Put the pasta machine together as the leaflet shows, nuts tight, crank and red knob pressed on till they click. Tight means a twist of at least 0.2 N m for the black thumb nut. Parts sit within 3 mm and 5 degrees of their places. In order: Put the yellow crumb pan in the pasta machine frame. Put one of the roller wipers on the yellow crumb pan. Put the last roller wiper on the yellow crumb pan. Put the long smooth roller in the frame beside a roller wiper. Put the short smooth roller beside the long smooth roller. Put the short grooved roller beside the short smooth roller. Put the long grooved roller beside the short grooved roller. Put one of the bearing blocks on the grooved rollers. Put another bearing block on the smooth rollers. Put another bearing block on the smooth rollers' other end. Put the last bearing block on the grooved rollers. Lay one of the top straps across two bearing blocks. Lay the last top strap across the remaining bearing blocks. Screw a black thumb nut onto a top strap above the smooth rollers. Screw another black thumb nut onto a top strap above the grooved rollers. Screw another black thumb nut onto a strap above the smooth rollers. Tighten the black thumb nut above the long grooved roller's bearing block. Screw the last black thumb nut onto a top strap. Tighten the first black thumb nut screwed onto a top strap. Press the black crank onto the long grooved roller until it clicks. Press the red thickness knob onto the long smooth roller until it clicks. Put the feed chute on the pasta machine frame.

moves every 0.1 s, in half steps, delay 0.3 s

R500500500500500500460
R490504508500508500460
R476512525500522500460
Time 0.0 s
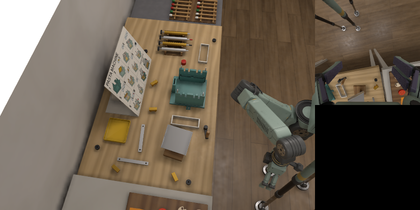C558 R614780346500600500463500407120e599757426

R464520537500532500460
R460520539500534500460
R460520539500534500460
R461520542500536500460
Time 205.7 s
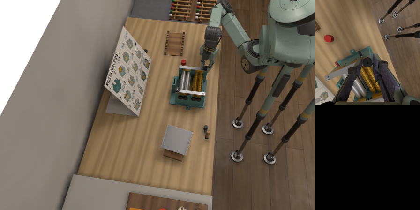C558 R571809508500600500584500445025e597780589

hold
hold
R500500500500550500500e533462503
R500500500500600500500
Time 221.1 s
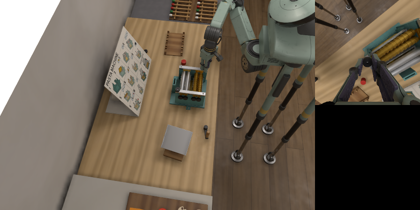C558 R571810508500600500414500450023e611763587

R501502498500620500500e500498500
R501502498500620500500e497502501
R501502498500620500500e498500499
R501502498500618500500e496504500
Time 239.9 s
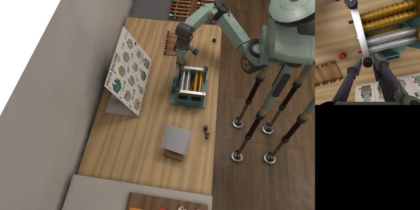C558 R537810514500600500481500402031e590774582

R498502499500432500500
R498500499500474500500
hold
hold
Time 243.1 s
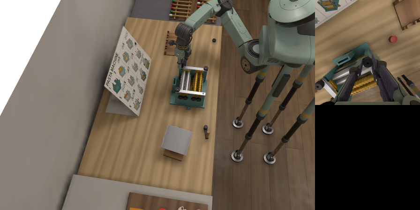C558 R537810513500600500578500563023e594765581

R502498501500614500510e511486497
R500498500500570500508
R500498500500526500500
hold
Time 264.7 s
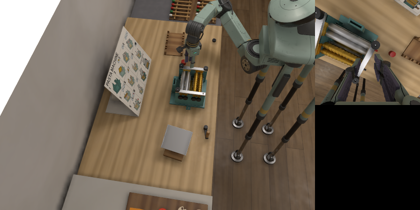C558 R551804511500600500448500586036e595771584

R541500494501384498500e515498507
R539500493500384500500e515500507
R539500493498384499500e512502507
R539500493501382498500e508504507
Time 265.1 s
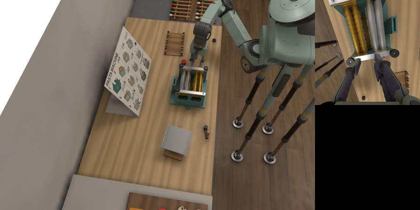C558 R560804510500600500401500516036e598771586

R536500494501382498500e507502504
R529506494501384498500e509502505
R521512496499384497500e506504506
R510518499499382497500e506506506
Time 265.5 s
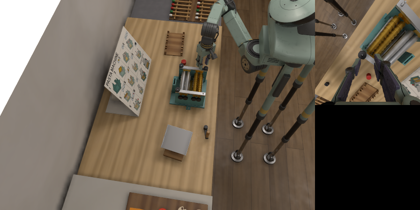C558 R568804508499600500425500434036e601772587

R503520499500386500500e502508504
R500524500500382500500e500512504
R500522500500390500464e502506504
R500514500500430500500e505500503
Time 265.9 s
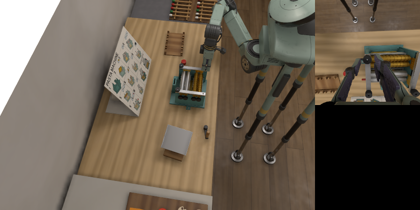C558 R571807508500600500500500400036e602773588

hold
hold
R500498500500500500500
hold
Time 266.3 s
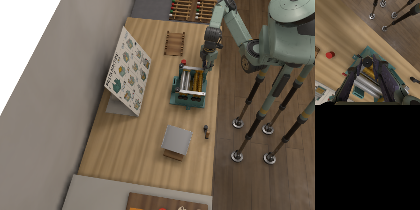C558 R571810508500600500551500414024e602774589

hold
hold
hold
hold
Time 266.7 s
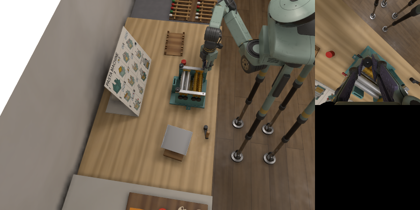C558 R571810508500600500551500414023e602774589

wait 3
R501496498
hold
hold
R501496498500550500500
R500496500500598500500e555434493
R501496498500616500500e546446493
R501496498500620500500e521476496
R501496498500618500500e507492500
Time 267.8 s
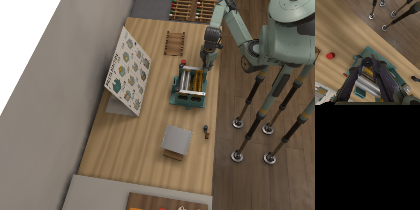C558 R571810508500600500529500404023e608767588

R501496498500618500500e500498500
R501496498500618500500e500500500
R501496498500620500500e497502501
R501496498500620500500e498500499
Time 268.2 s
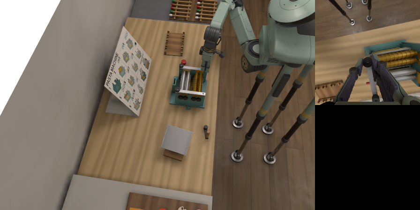C558 R571810508500600500445500416023e610764588

R501496498500618500500e497500498
R499496497500618500500e498498499
R499496497500620500500e501494498
R499496497500618500500e498498499
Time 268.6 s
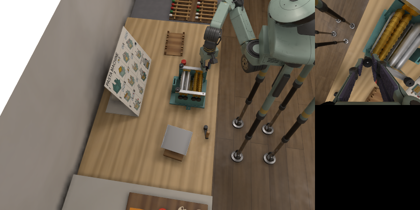C558 R571810508500600500401500490023e610765588

R499496497499620502500e500502500
R500498500501622503500e498502499
R503498499500620500500e501498498
R503498499500620500500e498500499
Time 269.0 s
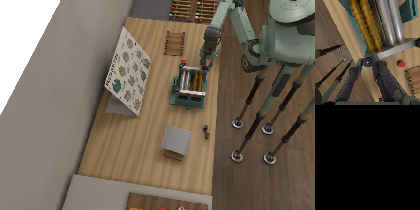C558 R571810508501600500429500570024e610764588

R501498498500622500500e499498497
R499498497500622500500e504492498
R500498500498622499500e501498498
R501500498498620499500e502498501
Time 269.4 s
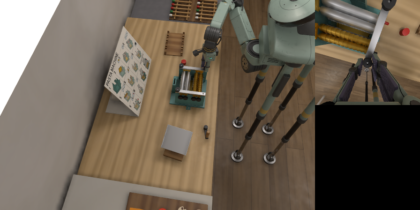C558 R571810508500600500508500600024e610765588

R499500497500620500500e505492499
R500500500500622500500e515484495
R501500498500612500500e532464489
R499500497500574500500
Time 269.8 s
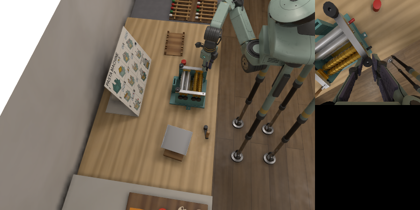C558 R571810508500600500583500556024e611763587

hold
hold
hold
hold
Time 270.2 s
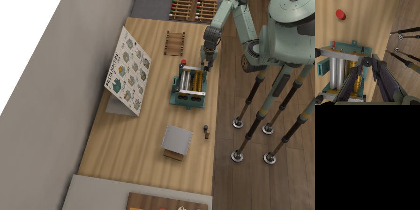C558 R571810508500600500600500496024e615758585

hold
hold
hold
R500500500500502500513
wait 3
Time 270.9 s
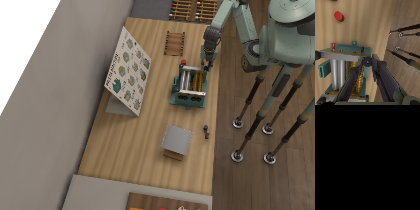C558 R571810508500600500600500495024e615758585

hold
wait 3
R500480500
R500464507500500500506
R498476531500502500500
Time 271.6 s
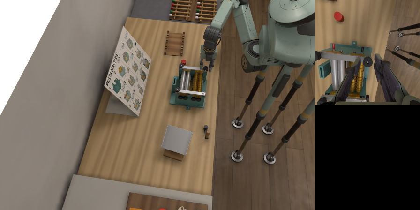C558 R571810508500600500600500495036e615758585

R497502556
R497526575500504500500e543550537
R496540584500504500500e548560540
R495546586500504500500e553562536
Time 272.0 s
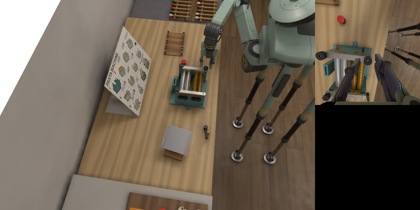C558 R570805512500600500600500494042e620760588

R495544579502504501500e550552525
R498538566502504501500e543544519
R498528550
R498514527
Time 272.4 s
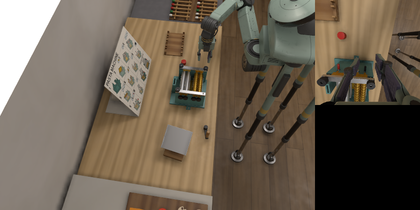C558 R569814530500600499600500491042e631773595

hold
R500500500
R500500500
B500501500
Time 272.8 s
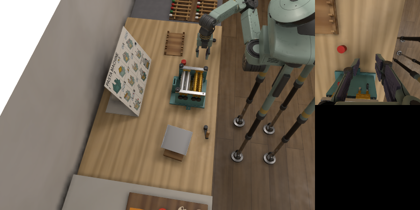C558 R569819539500600499599500490042e635778597

B496505500
B488511500
B478520499
B471527499
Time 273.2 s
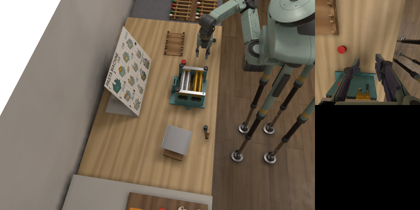C558 R569819538500600500599500490042e636777596

B466533499
B462536499
B459538498
B459538498
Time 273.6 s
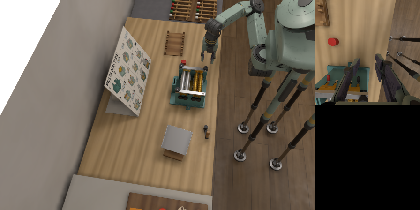C558 R579819526500600500599500490042e645777584

B463535499
B468531499
B473526499
B480518499
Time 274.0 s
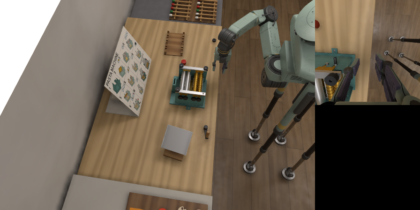C558 R594819508500600500599500489042e660777566

B490510500
hold
hold
hold
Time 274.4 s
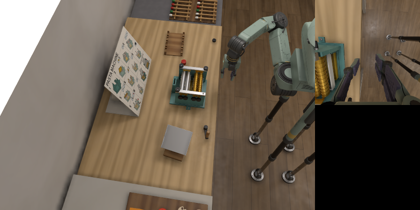C558 R601819498499600500599501489042e668777556

hold
hold
hold
R500502528500488500500e525492497
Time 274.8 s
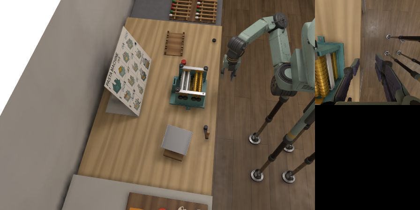C558 R601819498500600500599500489042e668777556

R498504557500474500500e542504500
R496504584500462500500e548514501
R493506601500452500500e554514500
R494506611500448500500e555500493
R495506614502448501500e547494491
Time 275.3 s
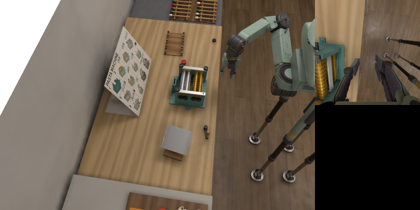C558 R600819506500600500600500502042e675778556

R494506615502448501500e534500495
R494508615502446501500e526500495
R494508611502448501500e515496495
R494506615502446501500
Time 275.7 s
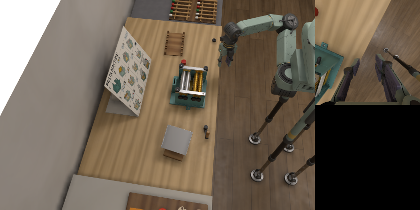C558 R599821530500600499592500539042e685779555

R493504613502448501500e496506502
R494506615503448499500e490496501
R493506613504448500500e484502504
R493506613503446502500
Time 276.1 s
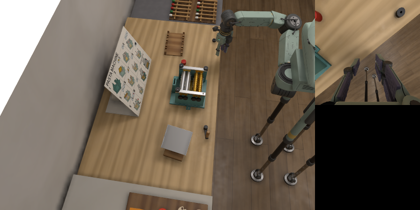C558 R598822554500600499570501571042e686780555

R492510610502448501500
R493514601502452501500
R494530569503466499500
R496542535503480499500
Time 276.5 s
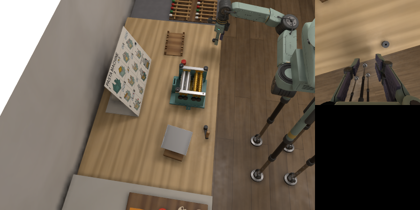C558 R597824579500600499538501593042e681783556

R497530512
R498510503502498501500
hold
hold
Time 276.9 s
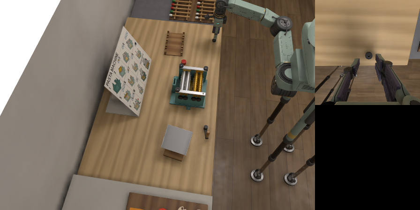C558 R596830591500600499516501599042e678787558

hold
R500516500
R500534500
R500540500
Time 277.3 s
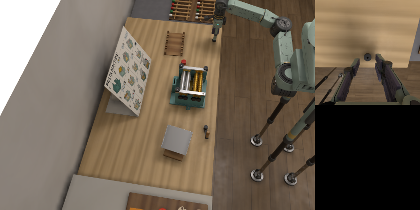C558 R596831592500600500516500599042e678787558

R500536500
R500528500
R500520500
hold
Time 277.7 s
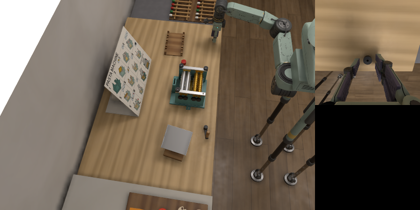C558 R596838592500600500516500599042e679791558

hold
R500500500500500500460
R500500500500500500460
R500500500500500500460
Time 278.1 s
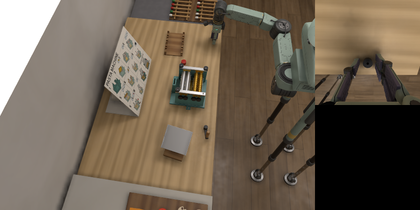C558 R596841592500600500516500599042e679792558

R500500500500500500463
hold
hold
hold
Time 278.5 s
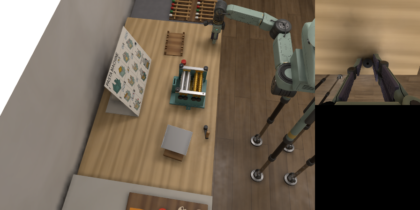C558 R596841592500600500516500599024e679792558

hold
hold
hold
R500468500500488500500
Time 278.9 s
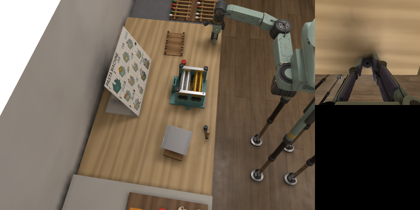C558 R596841592500600500516500599023e679792558

R500436496500472500500
R497410486500454500500e492446490
R494404475500442500500e492434486
R491410464500434500500e488448488
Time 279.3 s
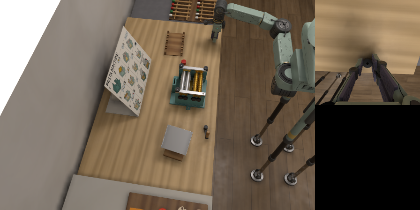C558 R596834591500600500507500600023e679789558

R489422456500432500500e489464491
R485438447500432500500
R483448439500432500500
R484460430498432499500
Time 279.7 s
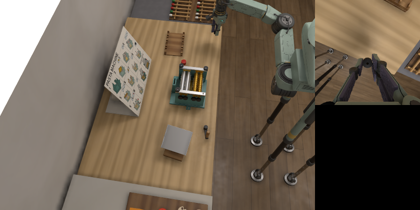C558 R594815584499600500460499592023e677778555

R481466423498430499500
R478474419500432500500e490472489
R478480417500432500500e490470489
R479484415498434499500e481486496
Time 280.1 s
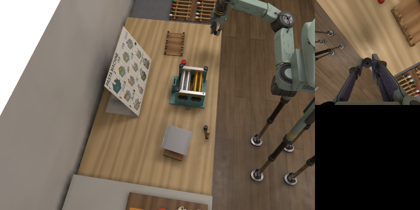C558 R590806569499600500420499560023e675775555

R478486412498432499500
R479486415500432500500
R478486412500434500500
R478486412498432499500
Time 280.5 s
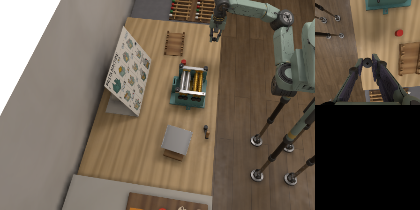C558 R586802551500600500401500513023e671770553

R476486411498432499500e453498497
R478484412498432499500e462476486
R478484412500432500500e461472484
R478484412500432500500e449488488
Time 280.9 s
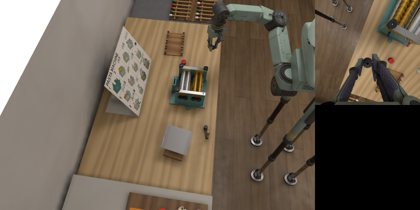C558 R581799532500600500407500463023e662771553

R476484411498432499500e438500491
R479486415498434499500e436502487
R479486415499432502500
R478486412499432502500
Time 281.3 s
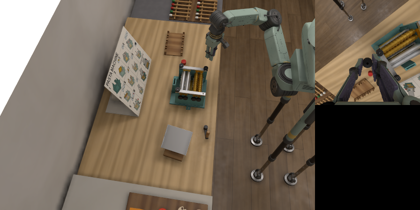C558 R576795512500600500437500422023e651767550

R476484411500432500500
R477484414500432500500
R479486415500432500500
R478488412500432500500e428498457
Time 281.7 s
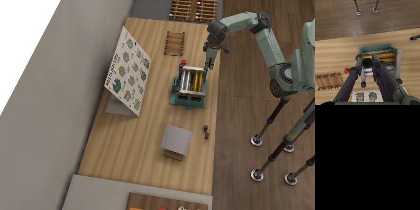C558 R571792493500600500484500401023e635767545

R478492417500434500500e433498455
R481512426500432500500
R485538440497436501500
R489554463497454501500e473534495
